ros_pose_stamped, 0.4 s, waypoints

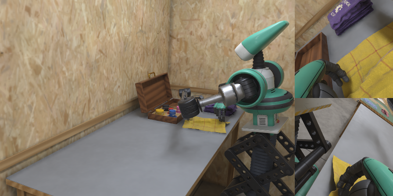R 253 -76 52, -10 -1 -99, -10 100 0, 0, tips 14 44 122, 23 55 124, 5 55 123, -10 43 56, -22 42 51. L 465 -29 38, 2 -2 -100, -20 98 -3, 41, tips 16 -19 124, 25 -74 126, 5 -75 125, -10 -41 65, -22 -39 59. Base. Camera -377 1721 690, 54 -80 -26, -82 -57 2
right_pose: {position: {x: 0.2529, y: -0.0764, z: 0.0522}, orientation: {x: 0.048, y: -0.997, z: 0.004, w: 0.052}}
right_gripper: {position: 0.0000}
right_thumb: {thumb_x: 0.0144, thumb_y: 0.0440, thumb_z: 0.1223}
right_index: {index_x: 0.0227, index_y: 0.0550, index_z: 0.1240}
right_middle: {middle_x: 0.0049, middle_y: 0.0551, middle_z: 0.1234}
right_ring: {ring_x: -0.0099, ring_y: 0.0427, ring_z: 0.0562}
right_little: {little_x: -0.0219, little_y: 0.0419, little_z: 0.0511}
left_pose: {position: {x: 0.4652, y: -0.0290, z: 0.0383}, orientation: {x: -0.101, y: 0.995, z: -0.012, w: 0.009}}
left_gripper: {position: 0.0406}
left_thumb: {thumb_x: 0.0156, thumb_y: -0.0188, thumb_z: 0.1239}
left_index: {index_x: 0.0247, index_y: -0.0741, index_z: 0.1256}
left_middle: {middle_x: 0.0053, middle_y: -0.0747, middle_z: 0.1255}
left_ring: {ring_x: -0.0099, ring_y: -0.0407, ring_z: 0.0653}
left_little: {little_x: -0.0219, little_y: -0.0394, little_z: 0.0592}
base: {forward: 0.0000, left: 0.0000, turn_left: 0.000}

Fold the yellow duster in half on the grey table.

right_pose: {position: {x: 0.2529, y: -0.0763, z: 0.0521}, orientation: {x: 0.048, y: -0.997, z: 0.004, w: 0.052}}
right_thumb: {thumb_x: 0.0193, thumb_y: 0.0701, thumb_z: 0.1081}
right_index: {index_x: 0.0205, index_y: 0.0428, index_z: 0.1187}
right_middle: {middle_x: 0.0050, middle_y: 0.0426, middle_z: 0.1171}
right_ring: {ring_x: -0.0100, ring_y: 0.0422, ring_z: 0.0556}
right_little: {little_x: -0.0213, little_y: 0.0414, little_z: 0.0512}
left_pose: {position: {x: 0.4653, y: -0.0292, z: 0.0314}, orientation: {x: -0.101, y: 0.995, z: -0.012, w: 0.009}}
left_gripper: {position: 0.0395}
left_thumb: {thumb_x: 0.0146, thumb_y: -0.0198, thumb_z: 0.1249}
left_index: {index_x: 0.0237, index_y: -0.0741, index_z: 0.1256}
left_middle: {middle_x: 0.0063, middle_y: -0.0745, middle_z: 0.1256}
left_ring: {ring_x: -0.0099, ring_y: -0.0397, ring_z: 0.0660}
left_little: {little_x: -0.0217, little_y: -0.0394, little_z: 0.0594}
